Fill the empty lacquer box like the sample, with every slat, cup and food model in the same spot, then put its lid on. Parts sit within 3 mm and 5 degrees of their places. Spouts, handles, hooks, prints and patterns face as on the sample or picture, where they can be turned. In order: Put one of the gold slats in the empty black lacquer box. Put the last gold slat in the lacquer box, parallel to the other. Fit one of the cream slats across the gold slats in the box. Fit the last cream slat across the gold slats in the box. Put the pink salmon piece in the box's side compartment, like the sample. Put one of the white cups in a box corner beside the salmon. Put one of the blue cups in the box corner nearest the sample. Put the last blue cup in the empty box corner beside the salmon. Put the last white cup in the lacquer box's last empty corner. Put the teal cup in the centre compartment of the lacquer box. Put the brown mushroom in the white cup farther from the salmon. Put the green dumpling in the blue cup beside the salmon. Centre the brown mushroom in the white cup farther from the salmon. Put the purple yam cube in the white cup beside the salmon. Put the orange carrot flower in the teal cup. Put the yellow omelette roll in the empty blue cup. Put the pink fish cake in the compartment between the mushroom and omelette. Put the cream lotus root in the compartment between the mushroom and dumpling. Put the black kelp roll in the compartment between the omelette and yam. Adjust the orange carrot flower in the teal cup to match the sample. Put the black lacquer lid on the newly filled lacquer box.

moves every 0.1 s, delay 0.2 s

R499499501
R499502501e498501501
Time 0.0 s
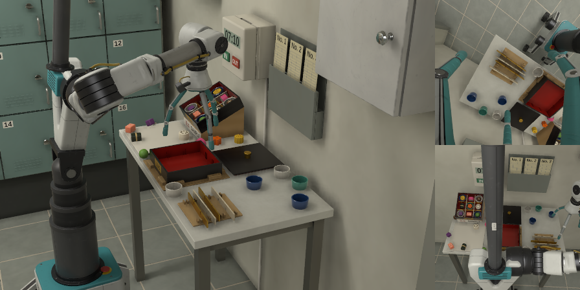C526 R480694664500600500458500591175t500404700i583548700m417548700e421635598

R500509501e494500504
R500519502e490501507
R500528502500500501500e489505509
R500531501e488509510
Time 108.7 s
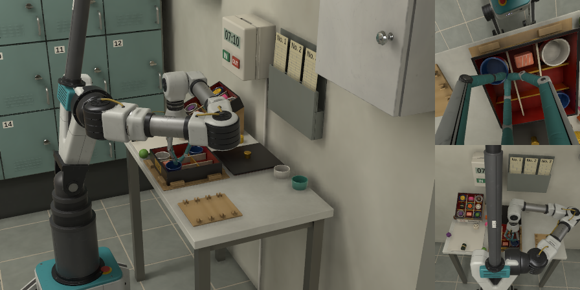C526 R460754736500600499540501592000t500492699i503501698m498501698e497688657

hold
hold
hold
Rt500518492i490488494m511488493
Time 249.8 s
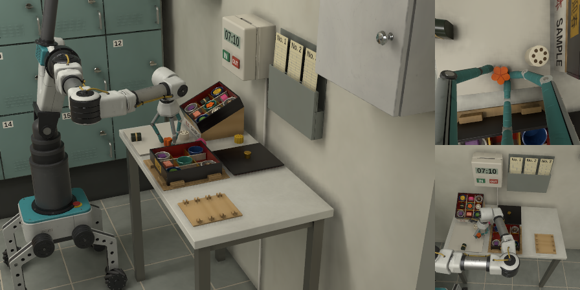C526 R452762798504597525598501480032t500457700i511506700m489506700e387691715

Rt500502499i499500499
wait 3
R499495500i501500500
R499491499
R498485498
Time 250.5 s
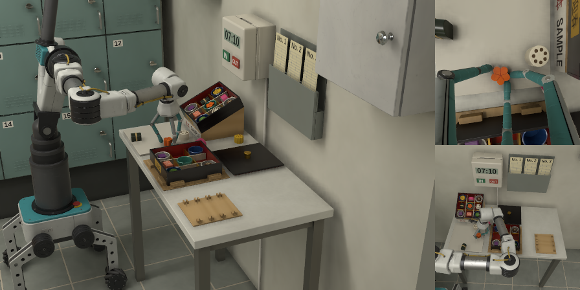C526 R452762798504597525598501480032t500458699i511506699m488506699e387691715

R498480498499499500500
R496472501495497500500
R494466504490493500500
R491463509483488501500
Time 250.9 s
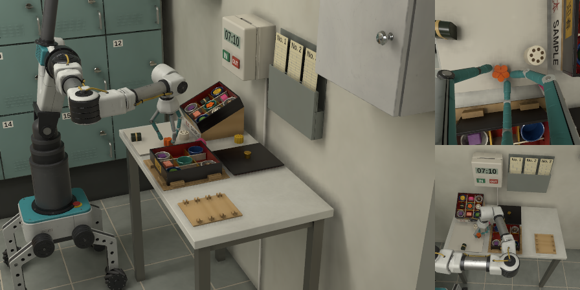C526 R452758797504597525598501480033t500458699i512506699m488506699e387691714

R490464511478485502500
R491475510481487502500
R493487507487491501500
R495496503
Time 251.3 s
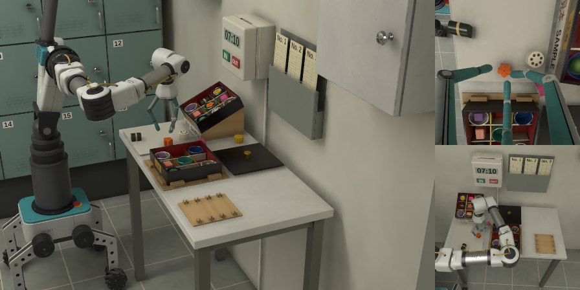C526 R449747799501600505600500495033t500458699i512506699m488506699e401689721

hold
hold
hold
hold
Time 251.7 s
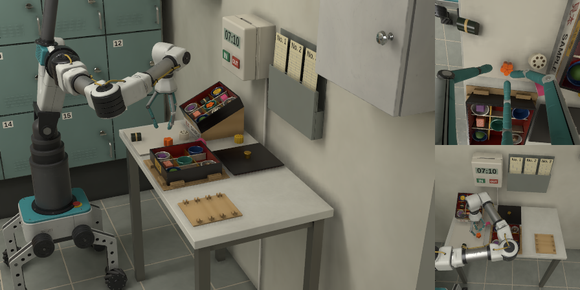C526 R448746799500600500600500499033t500458699i512506699m488506699e404689723

Rt500514500i510506500m491506500
hold
Rt500514500
hold
hold
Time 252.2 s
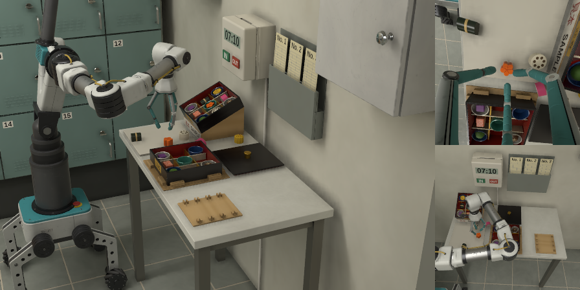C526 R448746799500600500600500499037t500471699i520512699m480511699e405689723

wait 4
R499503501t500499500m499501500
R499508501
R498517500
R498523500
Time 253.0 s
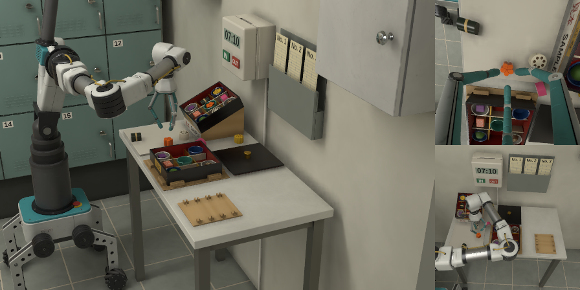C526 R448747799500600500600500499037t500475700i522512699m479512699e404689723

R498525500
R498522501
R499516501
R499511501
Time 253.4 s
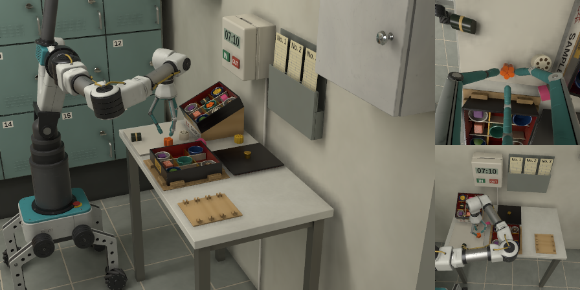C526 R448753799500600500600500499037t500475700i522512699m478513699e404690722

R499506501
hold
hold
hold
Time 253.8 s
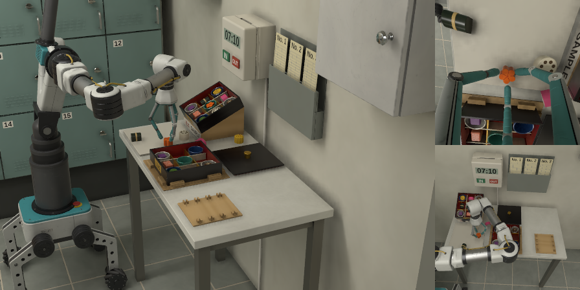C526 R448758799500600500600500499037t500475700i522512699m478513699e403691722

hold
Rt500505500i496498500m504497500
hold
Rt500505500i496498500m504497500
Rt500505500i496498500m504498500
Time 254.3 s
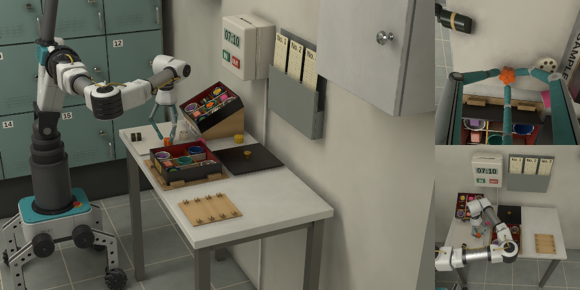C526 R448758799500600500600500499030t500479700i519511699m481511699e403691722

Rt500501500i496498500m501500500
Rt500503499i496498499m504497499
Rt500507498i492495497m509494497
Rt500507498
Rt500507498i492495497m509495497
Rt500507498i490495497m510495497
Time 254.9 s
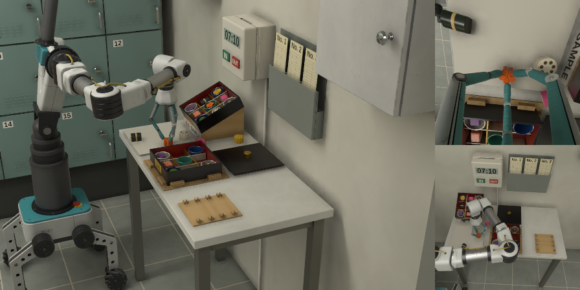C526 R448758799500600500600500499022t500483699i515509699m484508699e403691722

Rt500508497i489494496m512494496
Rt500509497i487493495m513493495
hold
hold
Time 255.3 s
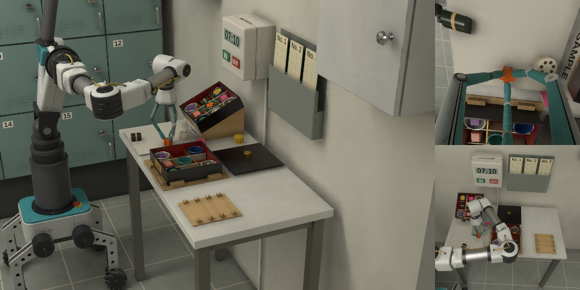C526 R448758799500600500600500499021t500484699i515508699m485509699e403691722

R499498500
R499494500
R499488500
R500480499
R503469490
R507462478500499500500
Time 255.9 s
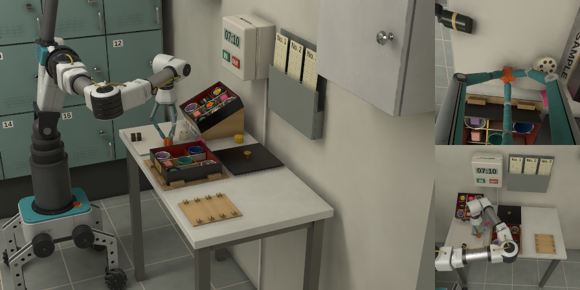C526 R448757799500600500600500499021t500484698i515508699m485509699e403691722

R513463460500498500500
R519469446500497500500
R523479437500497500500
R525488432500497500500
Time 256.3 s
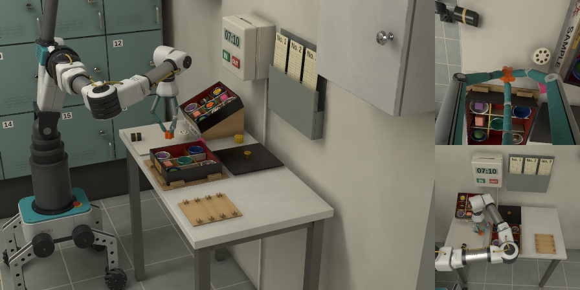C526 R451745791500600500600500500021t500484698i515508699m485509699e398689719

R525494430499496500500e476504488
R525498430499496500500e479504490
R524503434e483505492
R520509442499497500500
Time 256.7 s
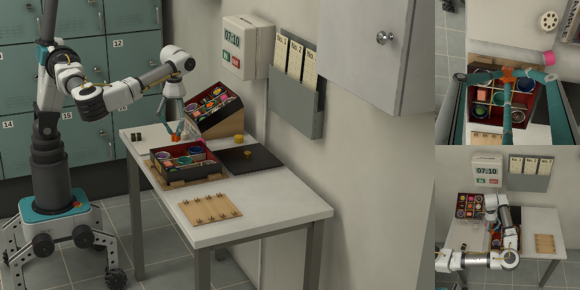C526 R458742772500600501600500503021t500484698i515508699m485509699e391690716

R513515459
R507517477
R503512491
R500506498
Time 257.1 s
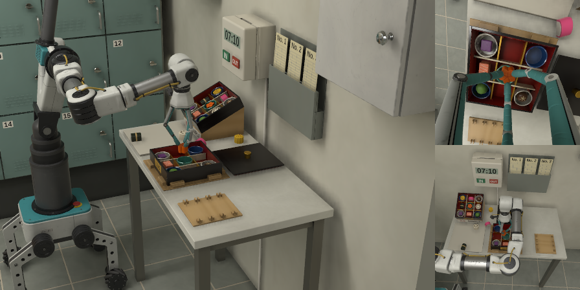C526 R465745752499600501600501507021t500484698i515508699m485509699e386691714

hold
R498499501500500499500
hold
hold
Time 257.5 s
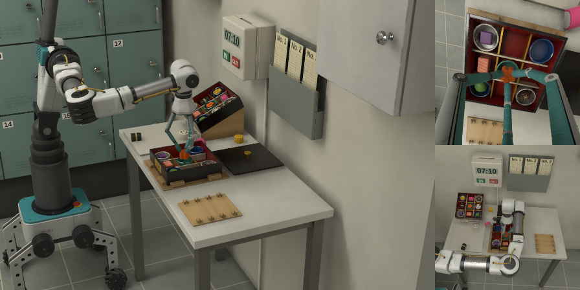C526 R466748750499600500600501507021t500484698i515508699m485509699e386691714

R500505501500503499500
R501511502500505499500
R501518502
R500520501500503499500
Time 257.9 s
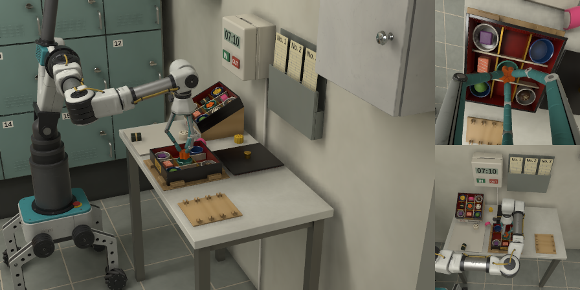C526 R466749751500600500600500506021t500484698i515508699m485509699e385691714

R499517501
R499512501
R499506501
hold
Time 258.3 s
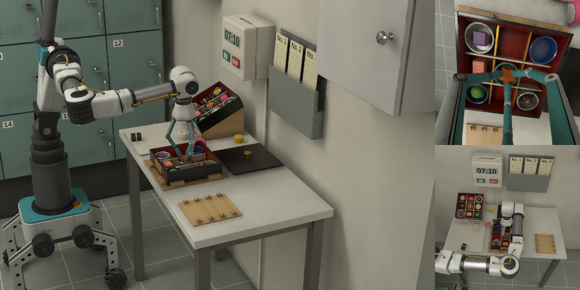C526 R467754751501600500600499502021t500484698i515508699m485509699e385691714

hold
hold
Ri487493496
Rt500506498i491496497m509495497
Rt500499500i498500499m502499499
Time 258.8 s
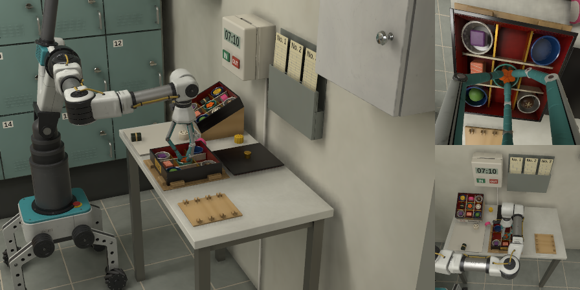C526 R467756751501600500600499502021t500484698i515508699m485509699e384691714

Rt500495501i503502500m497501500
Rt500494502i504503501m496502501
Rt500496501
hold
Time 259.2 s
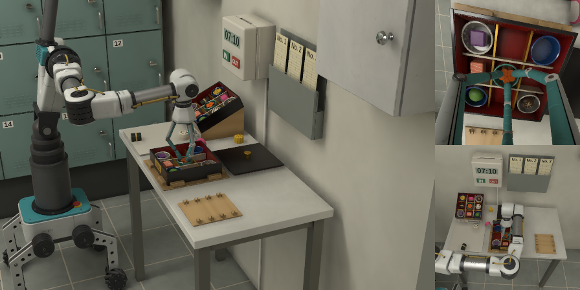C526 R467756751501600500600499502024t500481699i516509699m484509699e384691714

hold
R499493501
R499488501
R503481505500501500500
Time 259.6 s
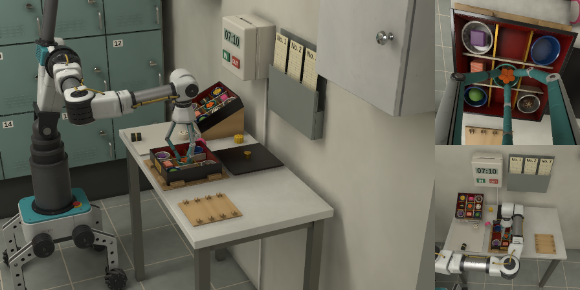C526 R467756751501600500600499502029t500478700i518510699m482511700e384691714

R508476510500502500500
R521476523502506497500
R533479535505511494500
R542486545508515492500
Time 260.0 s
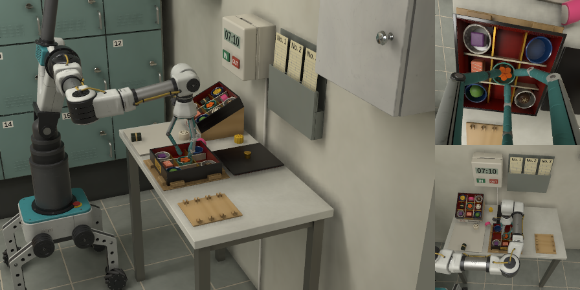C526 R470750753502600501600498500030t500478700i519511700m482511700e388690715

R547492549509518491500
R548497551510519490500
R549500552511520490500
R549500552513520490500
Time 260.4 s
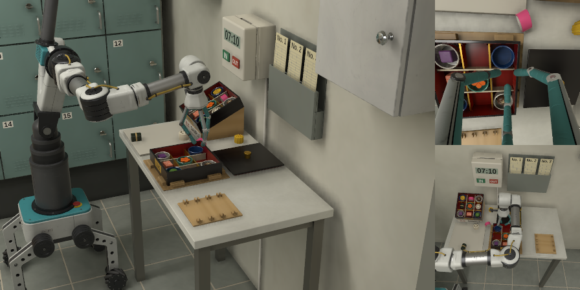C526 R483747766510599507598491484030t500478700i519511700m482511700e396690718

R549501552514519490500e529499518
R549502552514519491500e528498519
R549503552514518492500
R546506550513517493500
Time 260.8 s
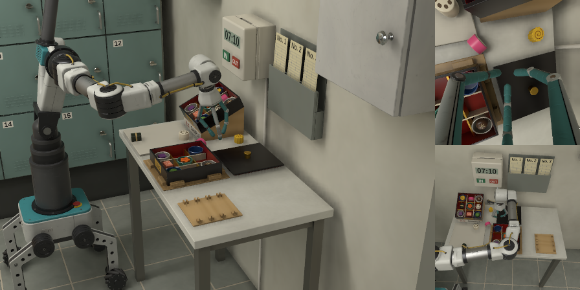C526 R500747783522596517591485462030t500478700i519511700m482511700e406690724

R541510545511514494500
R529513534507509496500
R519513522504505497500
R509510512
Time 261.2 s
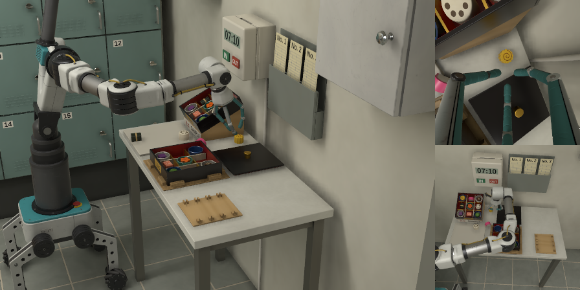C526 R516750800533591525581486443030t500478700i519511700m482511700e418690733

hold
hold
hold
hold
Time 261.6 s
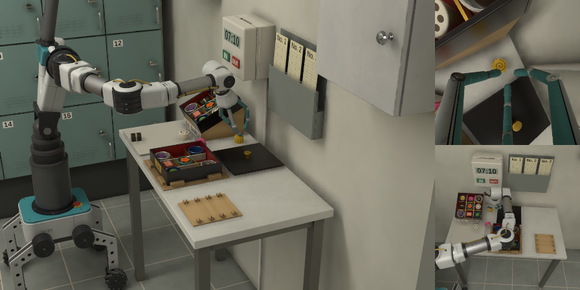C526 R519753803534590525580486442030t500478700i519511700m482511700e420691734

hold
Rt500485501i493496500m507496500
hold
Rt500486500
Rt500487499i498499500
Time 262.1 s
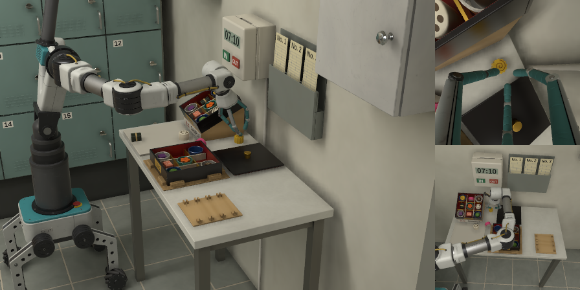C526 R519753803535590526580486442031t500466701i514508700m487508700e420691734

hold
hold
hold
hold
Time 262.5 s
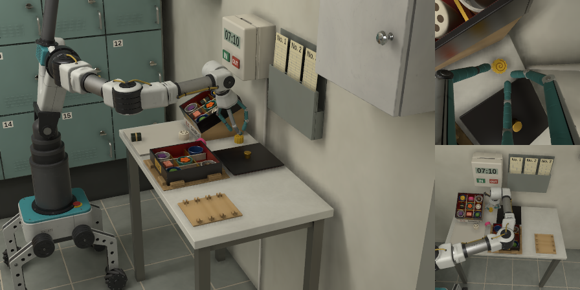C526 R519753803535590526580486442036t500453700i512507700m488507700e420691734

hold
R499502502
R501507503500499500500
R503515506
R505521508500498500500
R504522509
R504520508
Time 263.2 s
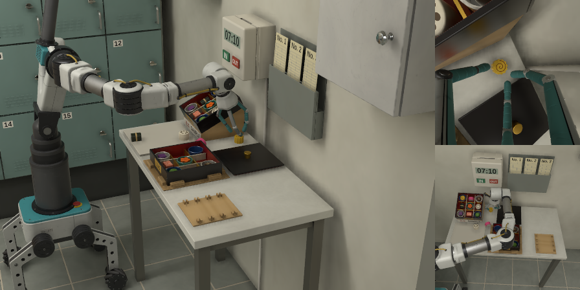C526 R520756804534590526581486442036t500453700i512507700m488507700e421692735

R502515506
R501510505
hold
hold
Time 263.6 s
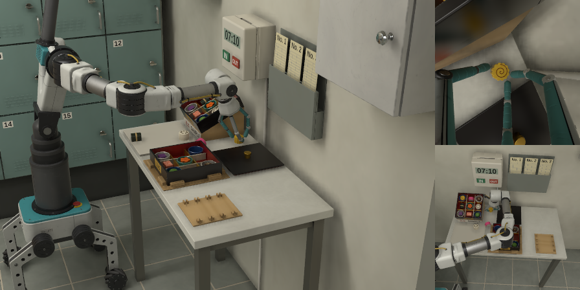C526 R521762806534590526581486443036t500453700i512507700m488507700e422694737

R499499501
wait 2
Rt500507500i496498500m504498500
hold
Rt500507500m503498500
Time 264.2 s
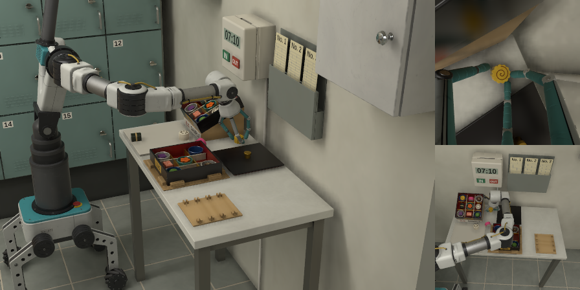C526 R522764807534590526581486443036t500453700i512507700m489507700e423694737

Rt500507500
Rt500507499i497498499m501499499
Rt500508499i496496499m502497499
Rt500509499i496494498m503495499
Rt500508499i496492497m504494498
